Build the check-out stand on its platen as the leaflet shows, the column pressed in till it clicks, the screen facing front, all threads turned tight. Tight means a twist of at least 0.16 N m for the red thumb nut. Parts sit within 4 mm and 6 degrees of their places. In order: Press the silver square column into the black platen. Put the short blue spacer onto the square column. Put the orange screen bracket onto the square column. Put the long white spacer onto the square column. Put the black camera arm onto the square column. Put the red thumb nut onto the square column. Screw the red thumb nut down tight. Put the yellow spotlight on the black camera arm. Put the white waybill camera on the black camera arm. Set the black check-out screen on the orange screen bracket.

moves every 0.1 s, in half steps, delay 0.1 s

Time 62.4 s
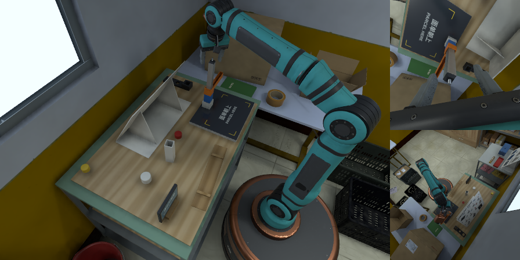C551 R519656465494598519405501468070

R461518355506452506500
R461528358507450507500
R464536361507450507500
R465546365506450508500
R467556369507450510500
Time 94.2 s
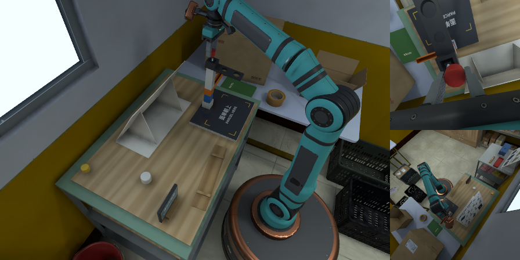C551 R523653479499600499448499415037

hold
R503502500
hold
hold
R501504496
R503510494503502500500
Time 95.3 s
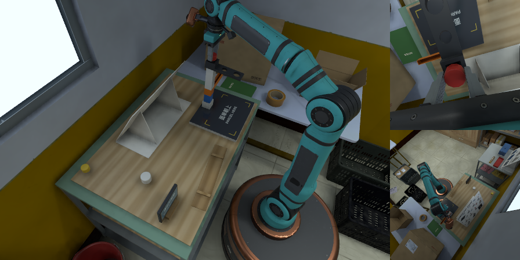C551 R524658479500600500448500414037

hold
hold
R501500499500544500500
R501500499501590501500
R501500499501628501500
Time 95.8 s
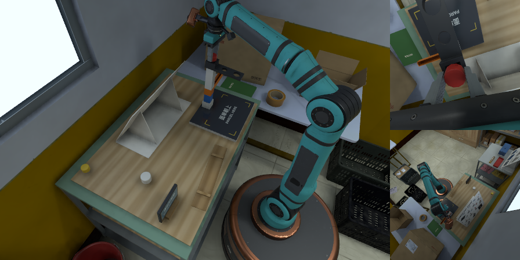C551 R524659479500600500434500425037

R501500499501642501500
R500500497500646500500
R500500497500646500500
R500500497500646500500
R501500499501646501500
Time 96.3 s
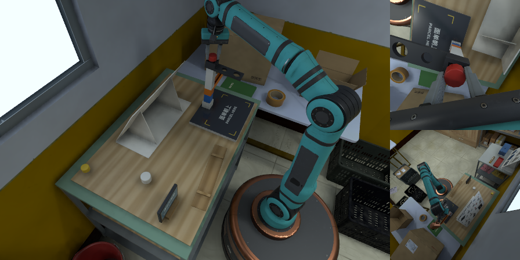C551 R524659479500600500401500514037

R501500499501646501500
R501500499501646501500
R500500497501646501500
R500500497501648501500
R501500499501648501500
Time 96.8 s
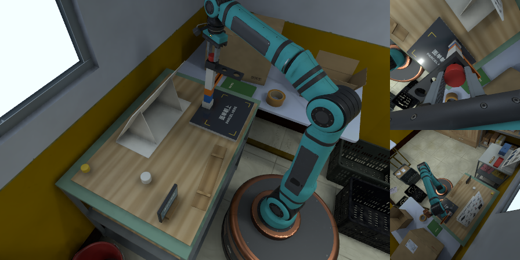C551 R524659479500600500459500591037

R501500499501646501500
R501500499501646501500
R501500499501638501500
R501500499501602501500
R501500499501558501500
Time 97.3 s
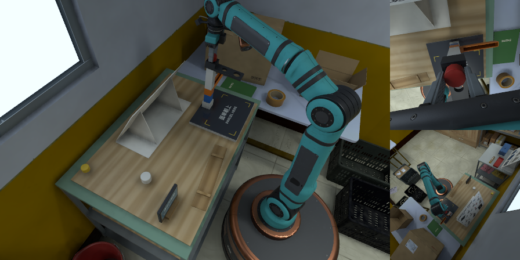C551 R524659479500600500552500586037

hold
hold
hold
hold
R501500499501500501511
hold
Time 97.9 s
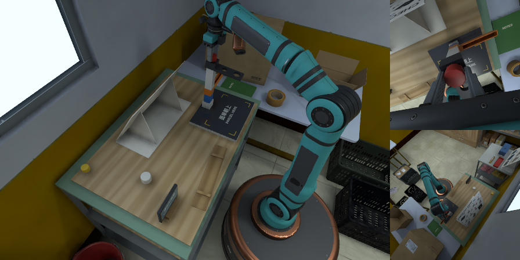C551 R524659479500600500560500580037

hold
hold
R500496497501476499500
R500498497501432499500
R500498497501390499500
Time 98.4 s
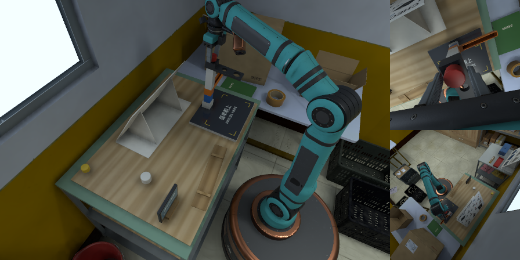C551 R524659480500600500558500581048

R501498496500364500500
R501496496500354500500
R501496496501352499500
R501498499501352499500
R501498499501352499500
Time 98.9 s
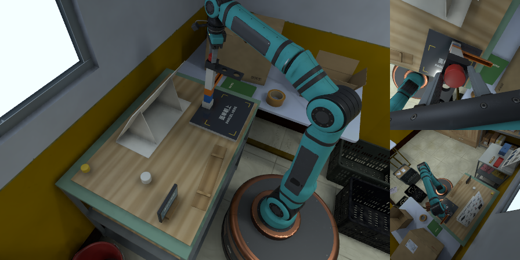C551 R524659479500600500466500594048

R501498499501352499500
R500496497500352500500
R501496496501352501500
R501496496501352501500
R503498497501352501500
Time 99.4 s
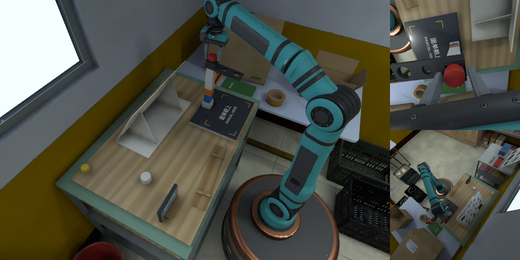C551 R523659480500600500402500519048

R503498497500352500500
R501498499500352500500
R500498497500352500500
R500496497501352501500
R501496496500352500500
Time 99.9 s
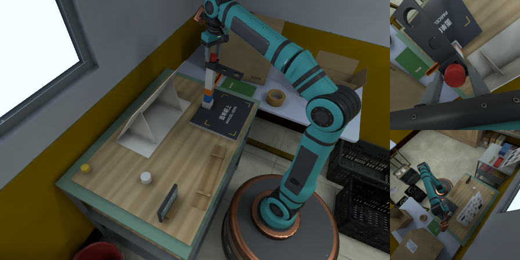C551 R524659480501600500434500425048

R503496497500350500500
R503498497500350500500
R501498499500352500500
R500498497500352500500
R500498497499352499500
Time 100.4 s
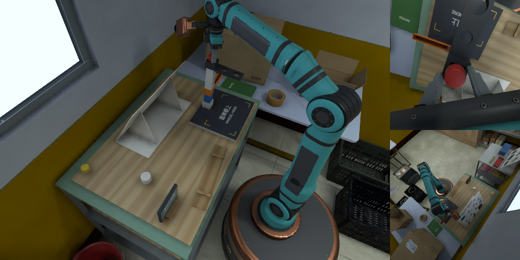C551 R524659479500600501521501402048

R500498497499352499500
R501498499499352499500
R501496499499352499500
R503496497499352499500
R501496496499352499500
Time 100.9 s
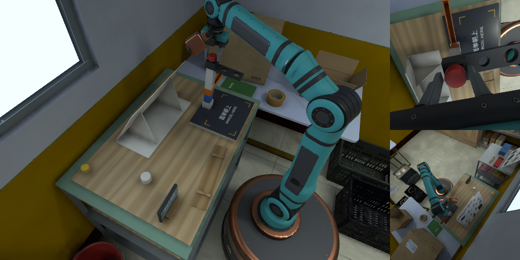C551 R524659480500600501595500468048

R501498496500376500500
R500498497500420500500
hold
hold
hold
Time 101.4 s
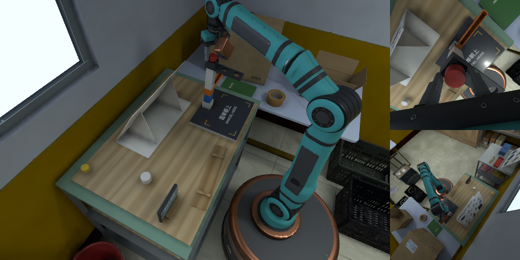C551 R524659479499600500591500542048

hold
R503498497501500499481
hold
hold
hold
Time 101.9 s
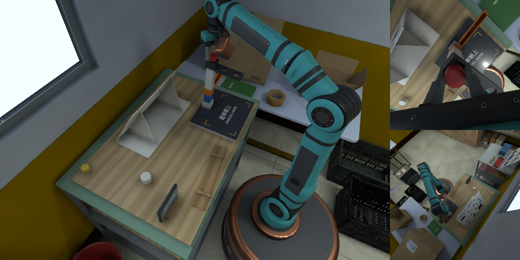C551 R524659480500600500590500543037

R501496496500508500500
R500498497500546500500
R500498497500592500500
R500498497500628500500
R501498496500642500500
R501498496501646501500
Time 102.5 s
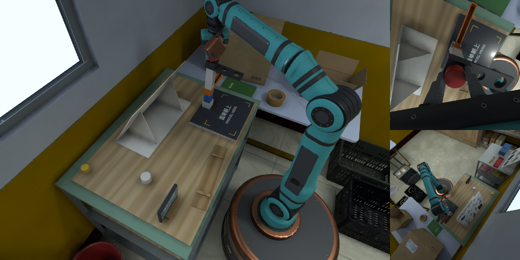C551 R524659480500600500600500496037

R501498496501648501500
R500498497501648501500
R500498497501648501500
R500498497501648501500
R500498497501650501500
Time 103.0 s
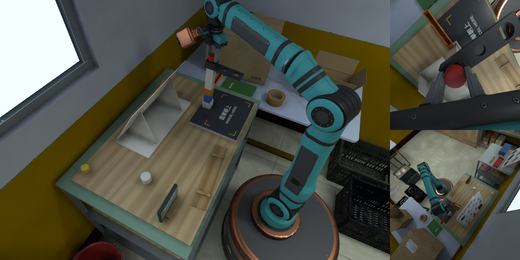C551 R524659480501600500557500418037

R500498497501650501500
R500498497501648501500
R500498497501648501500
R499498499501648501500
R499498499501648501500
